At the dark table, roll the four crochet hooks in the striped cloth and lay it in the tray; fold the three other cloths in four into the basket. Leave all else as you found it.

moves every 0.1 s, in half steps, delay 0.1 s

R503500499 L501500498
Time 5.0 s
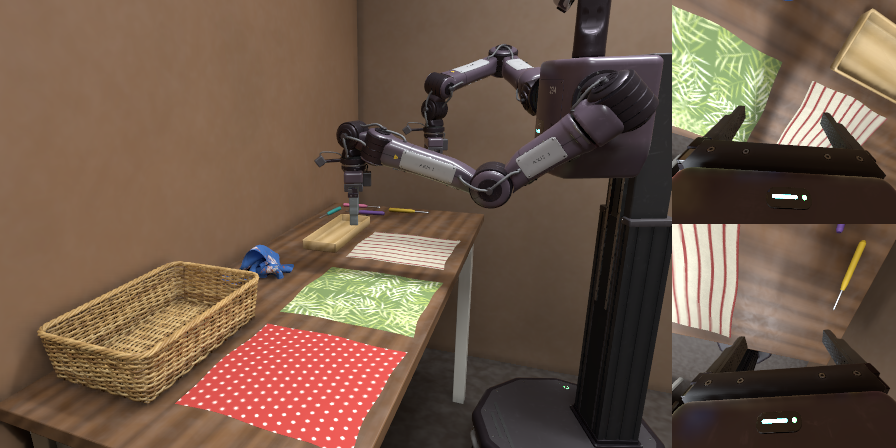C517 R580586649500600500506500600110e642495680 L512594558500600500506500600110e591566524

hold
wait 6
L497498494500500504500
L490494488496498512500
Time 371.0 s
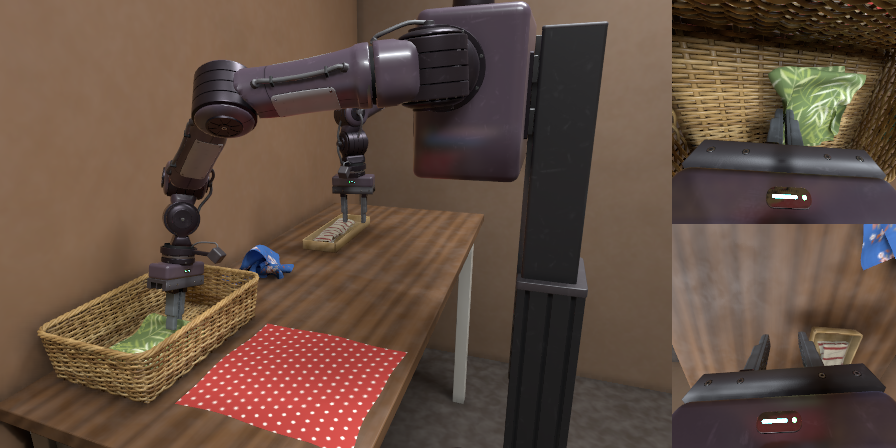C517 R512601574500600500403500523040e571501604 L418622464490596475463473411003e462512434

L504502505505500498515
L505500507506500497500
L506500510509500496520
L507502513511500497500
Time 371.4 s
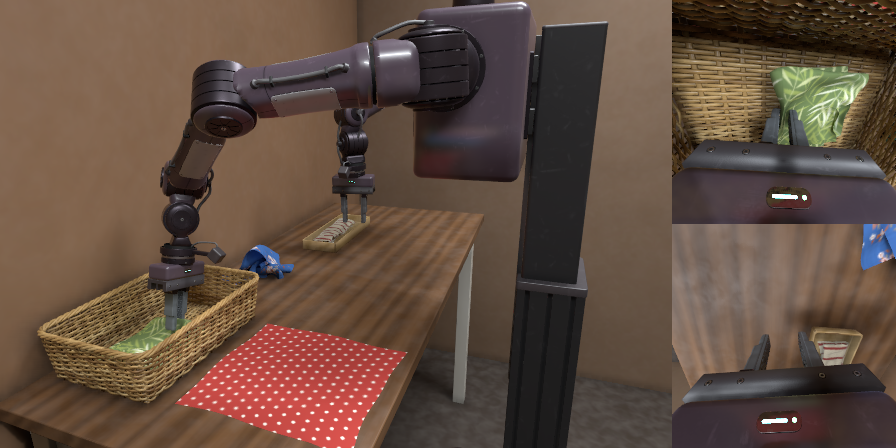C517 R512601574500600500403500523040e571501604 L419622465491597478462476411007e462512433

L507502513511500497511
L510500516511500497500
L511496522511500497500
L510488521511500497500
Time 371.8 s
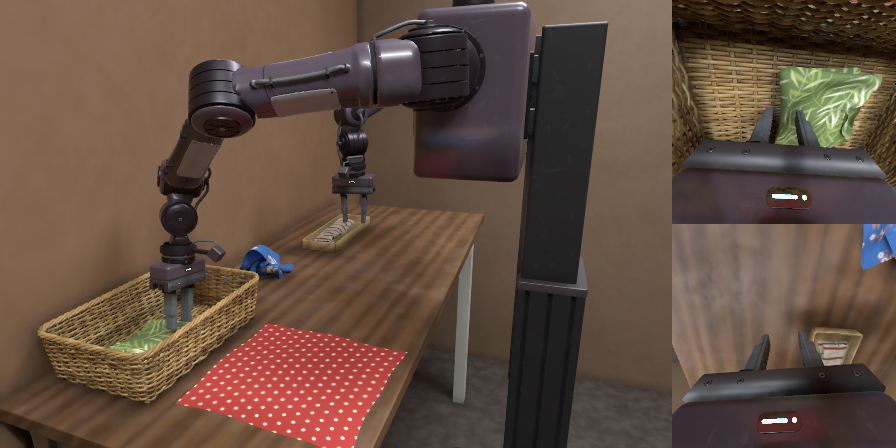C517 R512601574500600500403500523040e571501604 L420622468494599486462484409032e462512430

L508478515509500496503
L507468508509500496500
L505458503508500497500e497468480
L505448498506500497500e501464476
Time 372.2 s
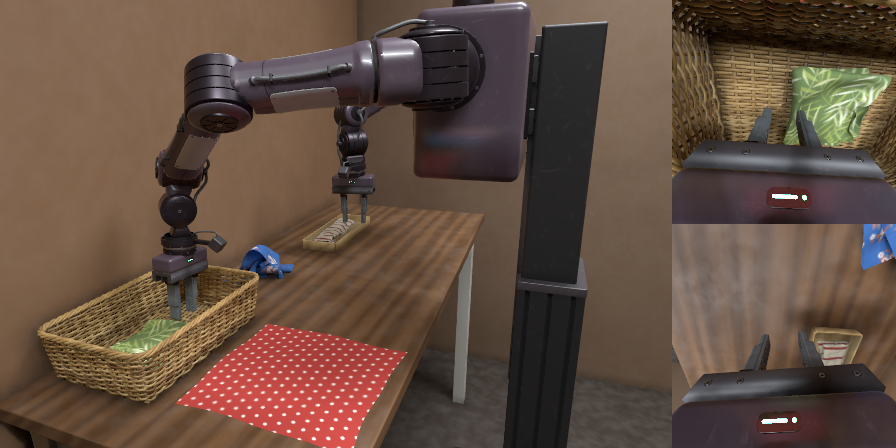C517 R512601574500600500403500523040e571501604 L422617472497600493461492408035e461509426

L506438497506500497500
L506434492505500498500
L507430490505500498500
L509442491504500497500
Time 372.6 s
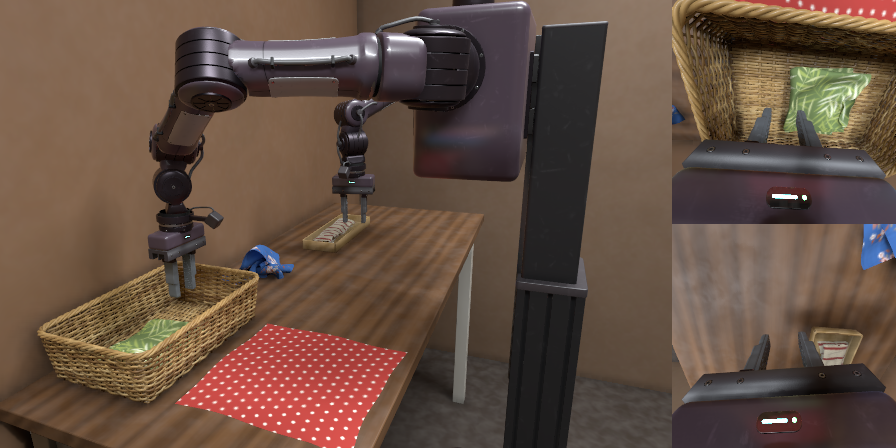C517 R512601574500600500403500522040e571501604 L423603472499600498461497408035e461501419

L506460492504500497500
L504480497
hold
hold
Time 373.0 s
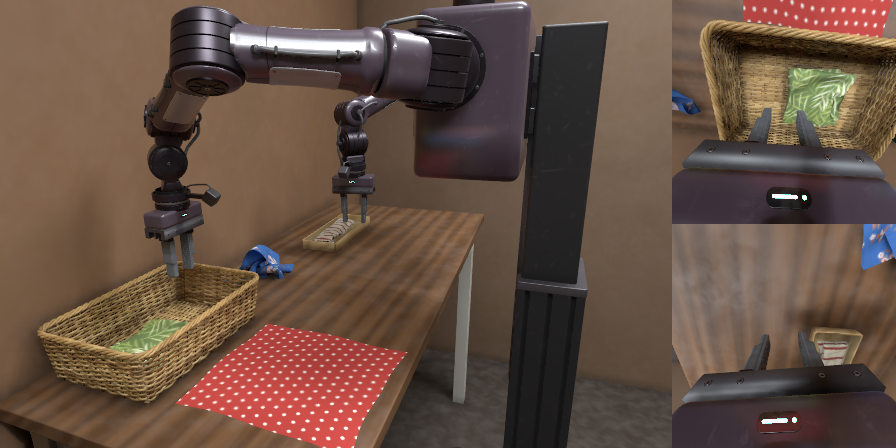C517 R512601574500600500403500523040e571501604 L424594470500600500461500408035e462496414

L501502498
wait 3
L501502498
hold
hold
R503502499502502501500 L505500503500494500500
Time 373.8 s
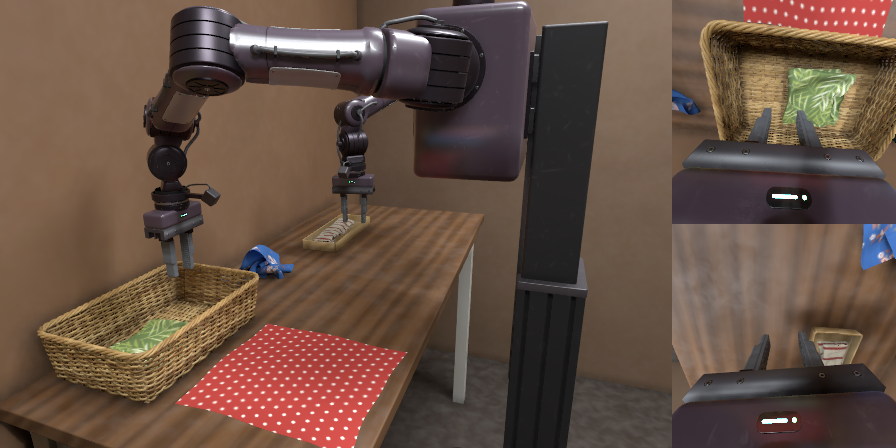C517 R512601574500600500403500522040e571501604 L424594470500600500461500408035e462496414

R503502499502504501500 L509500509500488500500
R501502498500508500500 L514498516500478500500
R501500498500512500497 L519498524500470500500
R502500496500514500500 L521498529500466500500
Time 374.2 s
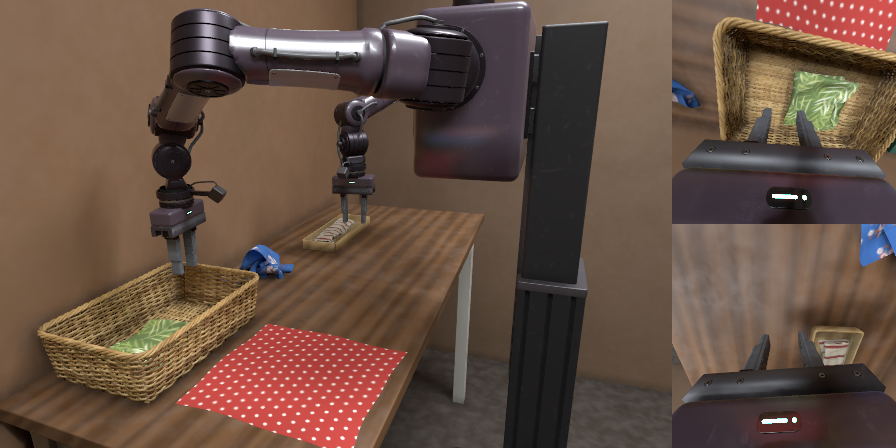C517 R512601574500600500404500528040e571501604 L426593474500600500476500403035e462497415

R502502496500514500500 L523498530500464500500
R501502498500514500500 L523496530500462500500
R501502498500516500500 L523498530500462500500e498500521
R502502496500516500500 L523498530500464500500e499486524
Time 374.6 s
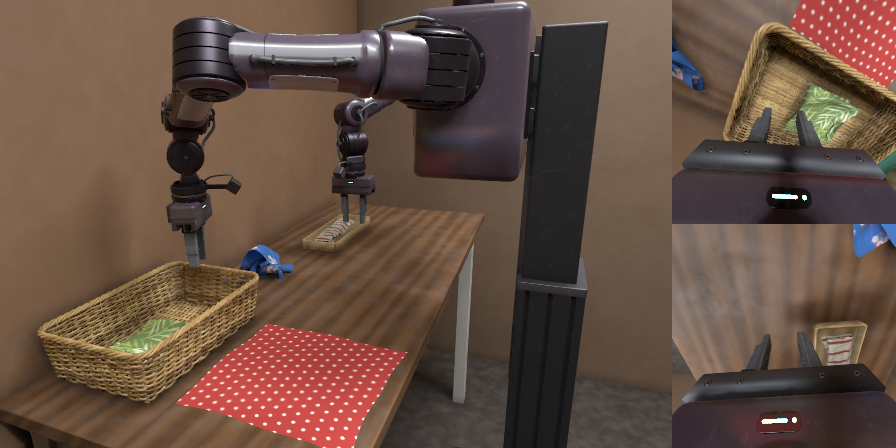C517 R512601574500600500407500538037e571502604 L430593480500600500501500400035e462499418

R502500496500514500500 L523496530500464500500e499490524
R500500496500514500500 L523496530500464500500e499498524
R499502497500514500500 L523500530500464500500e499498524
R499502497500514500500 L522498532500462500500e500492527
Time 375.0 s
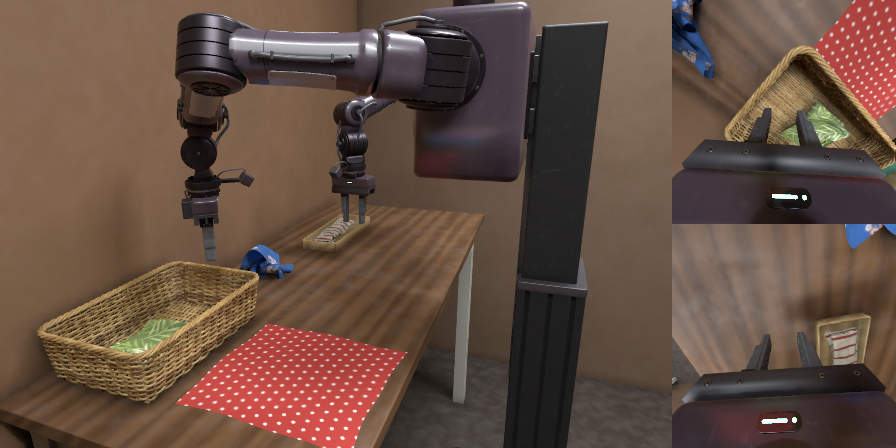C517 R512601573500600500412500548037e571502604 L435592487500600500529500404035e461497422

R500500496500516500500 L522500532502462501500e500500522
R500500496500516500500 L521502529501464503500e500508522
R500500496500514500500 L521504529501464503500
R500500496500514500500 L520506531503464504500
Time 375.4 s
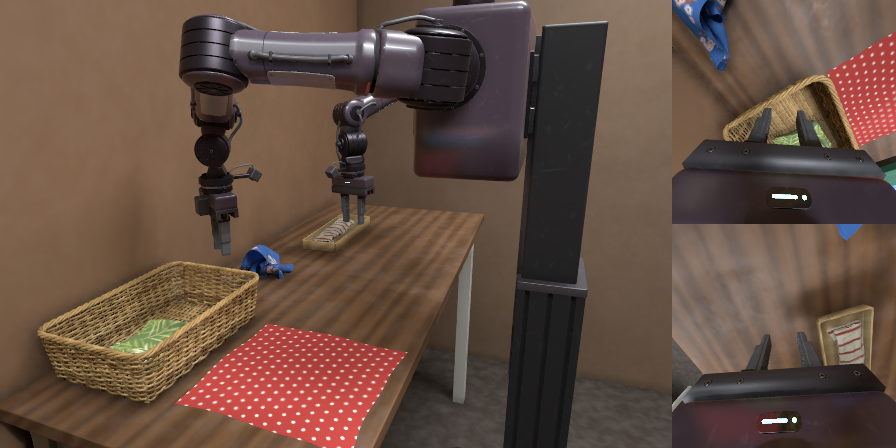C517 R511601572500600500419500558037e570502604 L440592494499600500555501416035e461497427

R501502494500514500500 L520508531504462502500
R501502494500514500500 L519506533504462502500e501506521
R500502496500514500500 L520506531503464504500e503492529
R500500496500516500500e494496499 L520506531503464504500e503494529
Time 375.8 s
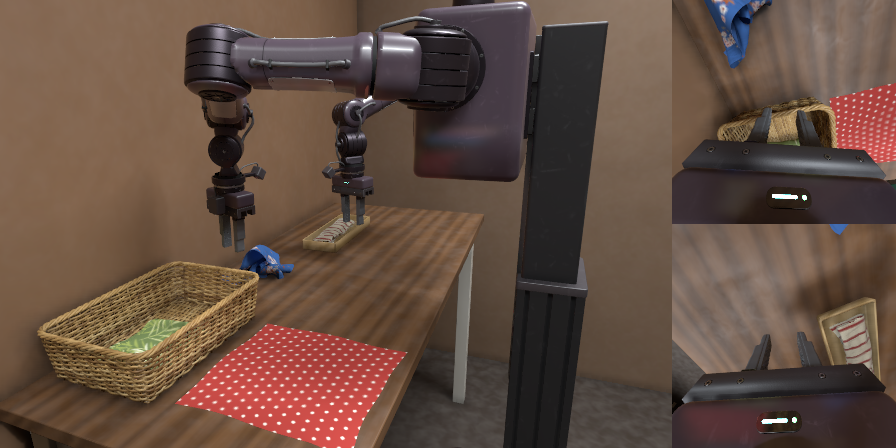C517 R511601572500600500425500567037e570503604 L444593501497600502576504436035e461499432

R498500495500516500500 L518506530503464504500
R499500493502514501500 L518508530503462504500
R499502493502514501500 L518508530503462504500
R500502496500514500500 L518508530503464504500
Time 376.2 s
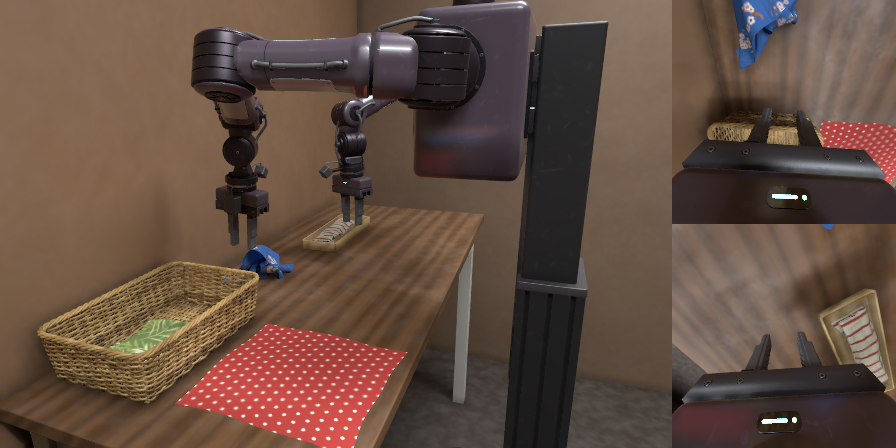C517 R511601571500600500434500575037e569502604 L448595508493600502591507460035e462500438

R500502496500514500500e497502501 L519508528503464504500e508496536
R499500493500514500500 L518510525500464504500e510494541
R499500493500514500500 L516512522500464504500e510508537
R498500495500512500500 L515516519499464506500
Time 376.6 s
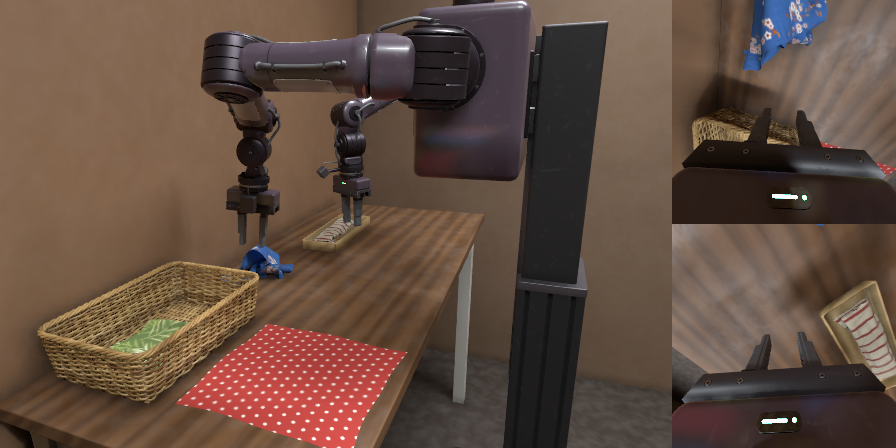C517 R510601570500600500443500582037e568503604 L452597515489599500599511490035e464501447

R498500495500512500500 L513514518499464506500
R499502493500512500500 L515516519499464506500
R499502493500512500500 L515516519499464506500e515510540
R499500493500514500500e494496499 L516516517501464507500e515500540
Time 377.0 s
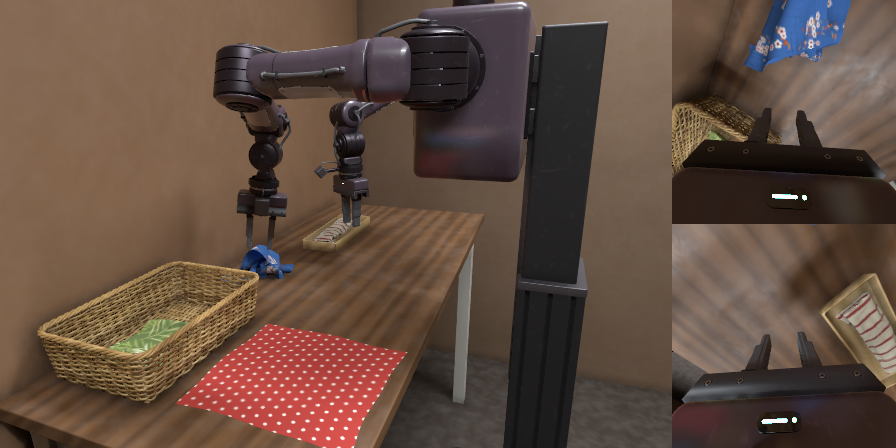C517 R510601569500600500451500587037e567504603 L455600520485599496597515518035e467505455

R501500494500514500500 L514514516501464507500e517500541
R498500495500512500500 L516514517499464506500e522506541
R500502496500510500500 L514516516500468504500e521504542
R500502496500508500500 L510512512500476504500e518498530
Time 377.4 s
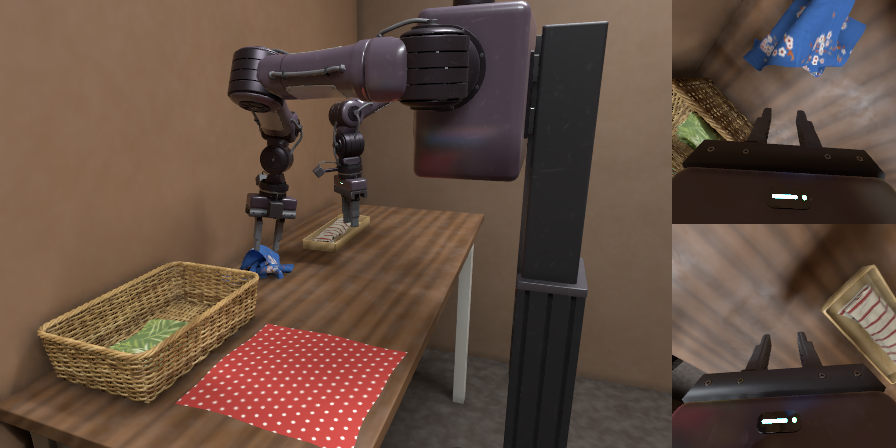C517 R509601568500600500459500591037e566503603 L458603524483598491589519540035e470505462

R500500496500506500500 L506504505501484503500e510496523
R500500496 L504502502
L503502499500498500500
hold
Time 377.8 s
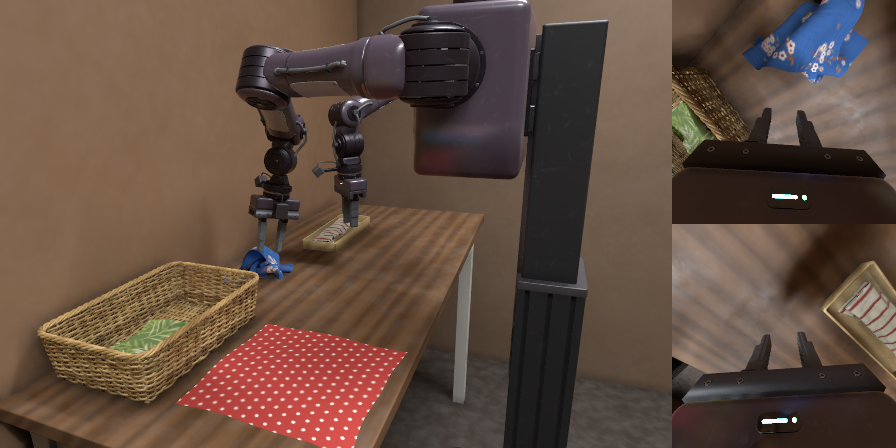C517 R509601567500600500462500593037e565502603 L459604525482598490585521549035e473504466

hold
B500499500
B502492500
B505480500
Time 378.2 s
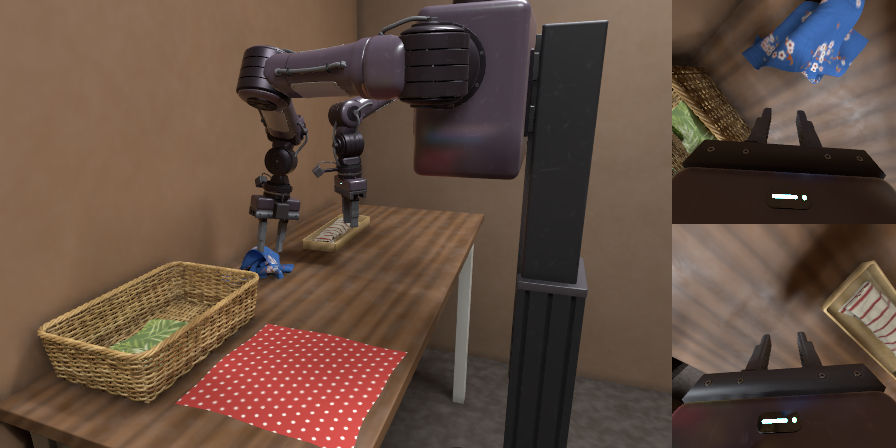C517 R509601568501600500462500593037e566503603 L459604526482598490584521549035e473505467

L501502503 B508467500
B510459500
B511456500
B510459499
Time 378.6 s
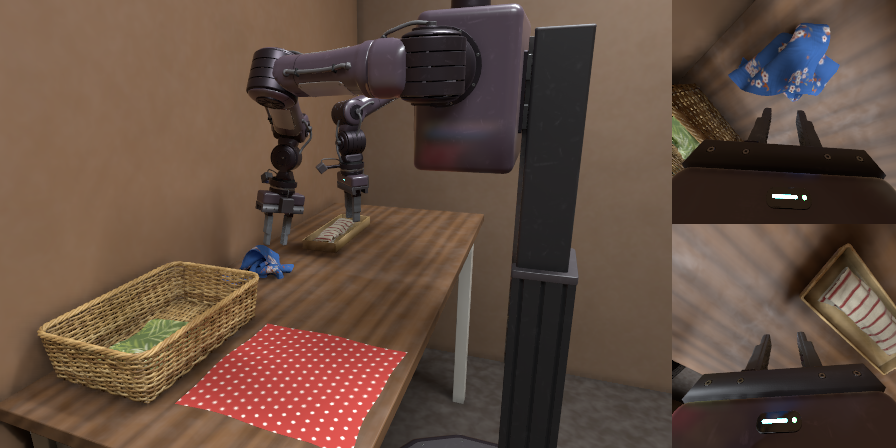C517 R512601586501600500462500593037e568503621 L462604544482598489584521549035e476505485

B508467500
R501498494502500501500 B505479500
hold
hold
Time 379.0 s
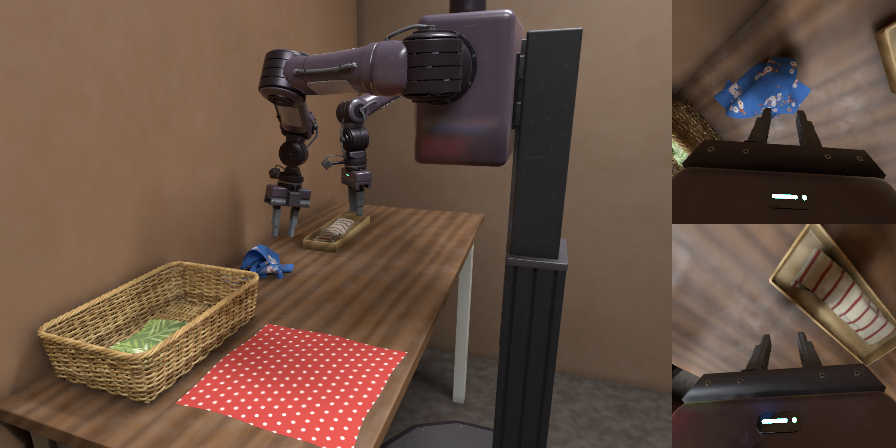C517 R514601597500600500462500593037e570502632 L464604555482598489584521549035e478504495

hold
R501502498
hold
hold
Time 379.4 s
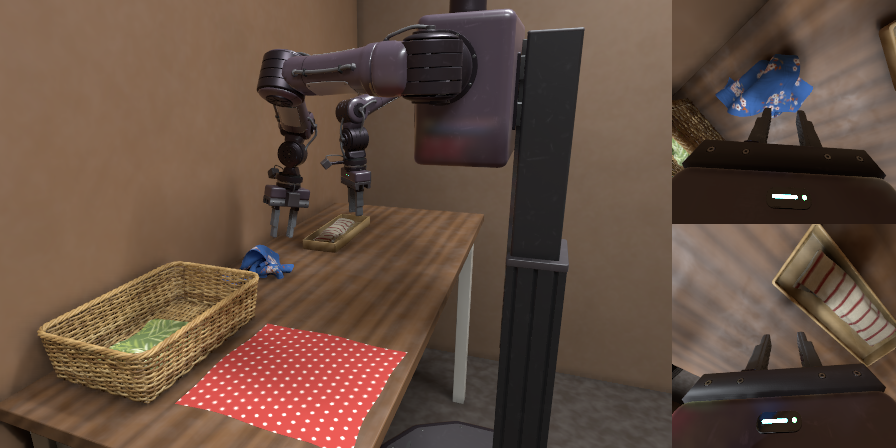C517 R514601595500600500462500593037e570502631 L463604553482598490584521549035e478504495

hold
hold
hold
hold
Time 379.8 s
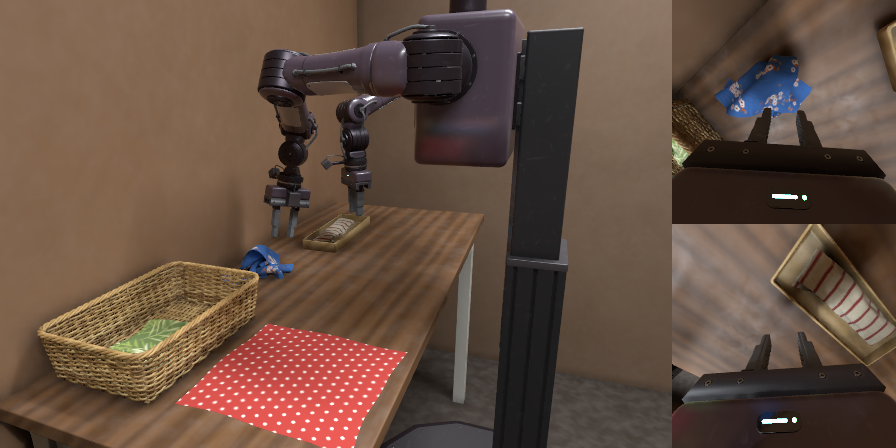C517 R514601596500600500462500593037e570503631 L463604554482598490585521549035e478505495

L501506498498504504500
L504510497495506509500
L505514498495510513500
L504518497493514517497
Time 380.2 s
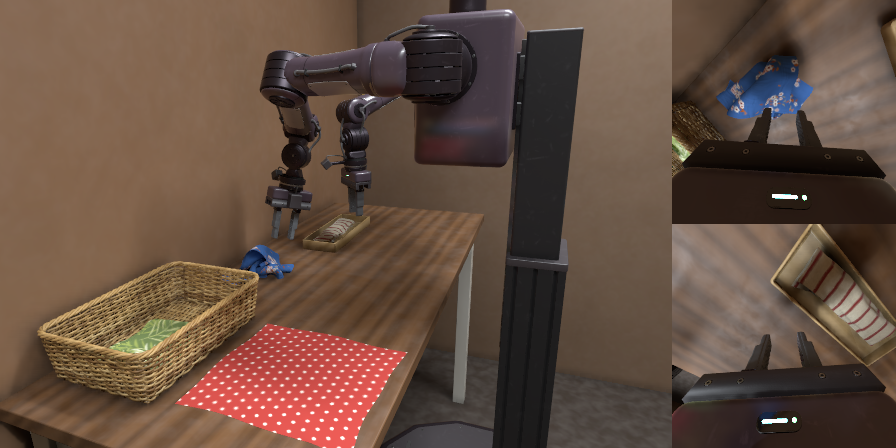C517 R514601596500600500462500593037e570503631 L464605554477597488585526546035e479505496

L504520497493514519500
L505520498493514519500
L505520498493516519500
L504520497493514519500
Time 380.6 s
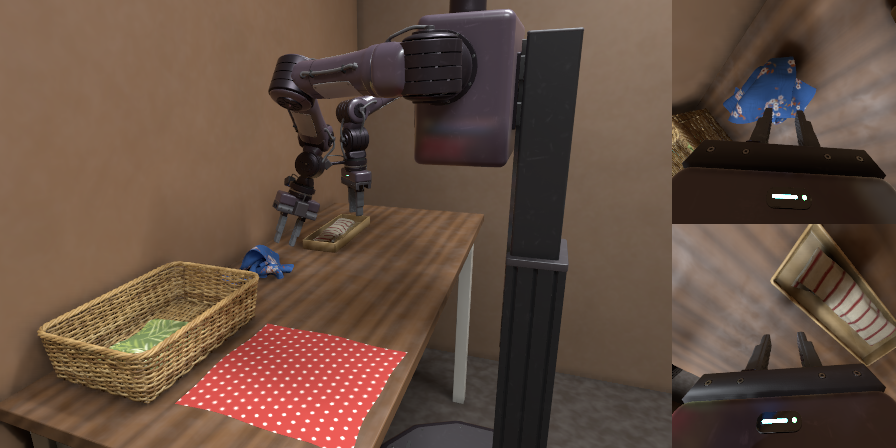C517 R514601596500600500462500593037e570503631 L464610554463592486585540535032e482507501

L502522496493512514500
L499526497494508511500
L497528496
L497530496501502503500e504532500
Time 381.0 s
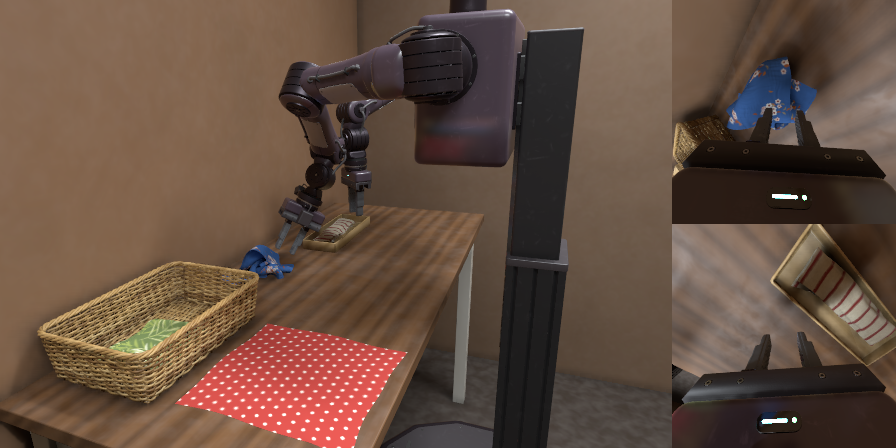C517 R514601596500600500462500593037e570503631 L464615554453587485583550526032e487510506

L495530497e498536490
L494526495500500500500e501530494
L489518494e499520493
L489510494e496514491
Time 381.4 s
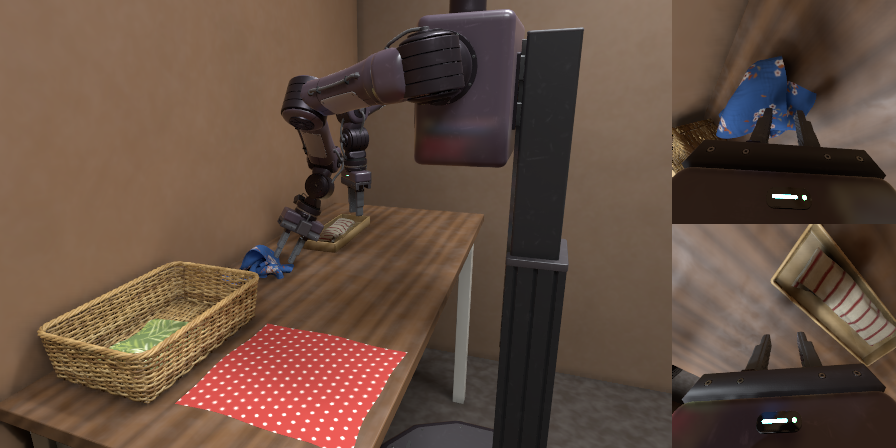C517 R514601596500600500462500593037e570503631 L463621553452587485583550525032e487517505

L486504493
L486502493
L488500494
L492500494
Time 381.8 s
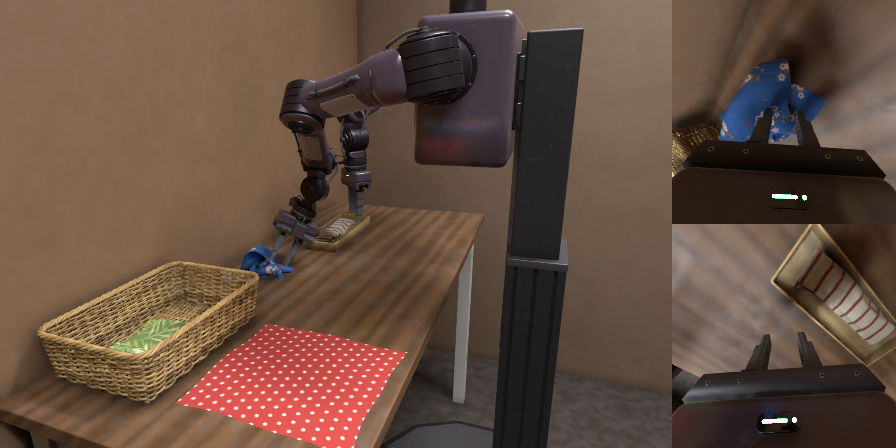C517 R514601596500600500462500593037e570503631 L460621552452587485583550525032e486519503

hold
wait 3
L501502498
L502504496
L502506492
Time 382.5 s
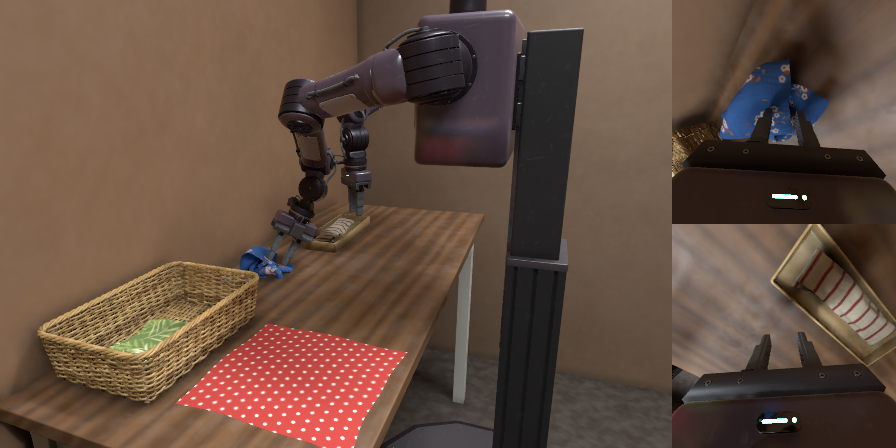C517 R514601596500600500462500593037e570503631 L459621552452587485583550525032e486519503

L503508490
L502506492
L503504495
hold
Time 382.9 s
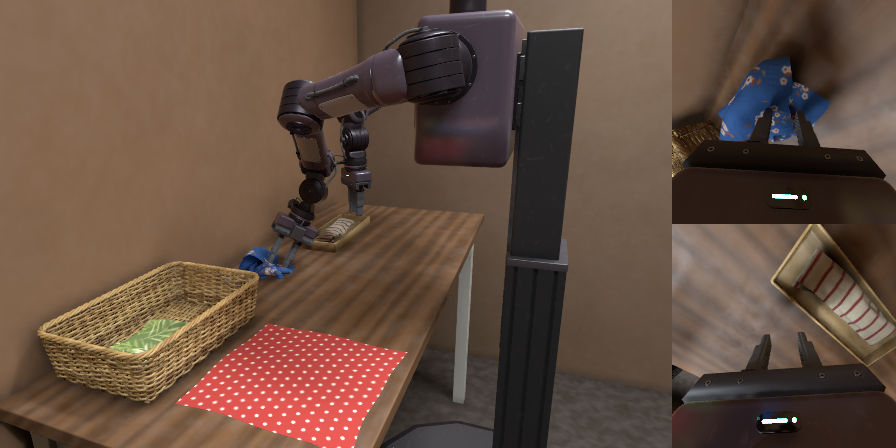C517 R514601596500600500462500593037e570503631 L459623550452587485583550525032e485519502

L501502498
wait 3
L503502499500500500495
hold
L504502497
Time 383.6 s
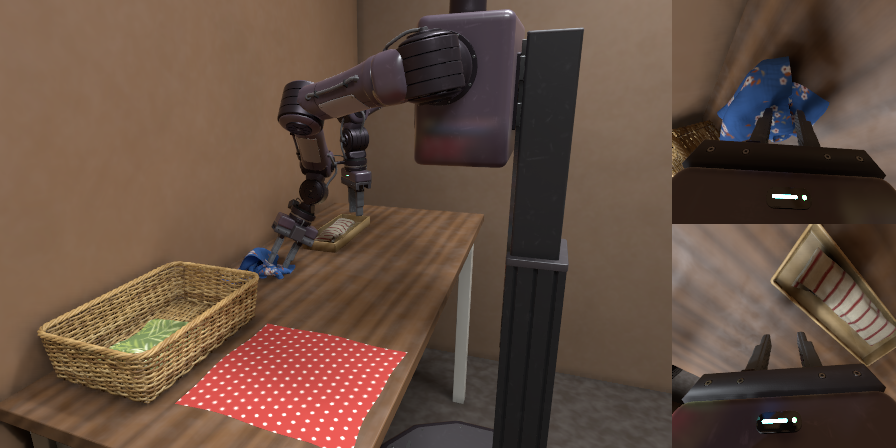C517 R514601596500600500462500593037e570503631 L459623551452587485583550525032e486519502

L504502497
L505502498500500500504
L504504500500500500504
L506504501502500501504
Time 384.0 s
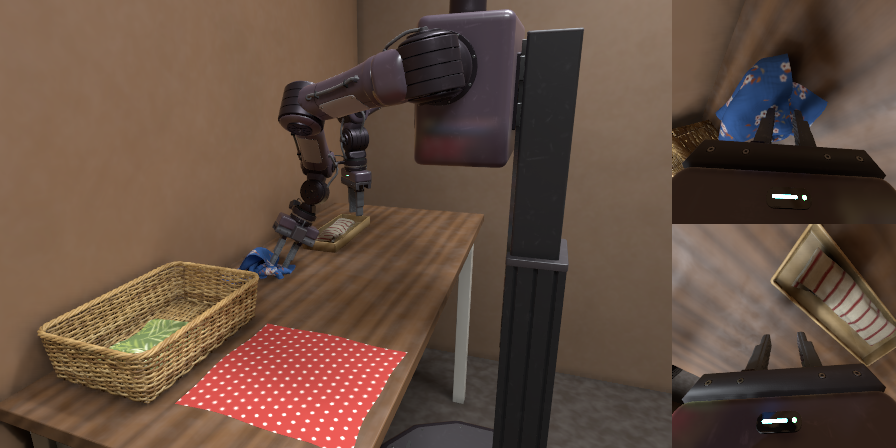C517 R514601596500600500462500593037e570503631 L460623551452587485583550525021e486520502

L507504499502500501504
L505502498500500500504
L505502498500500500504
L504504500500500500504
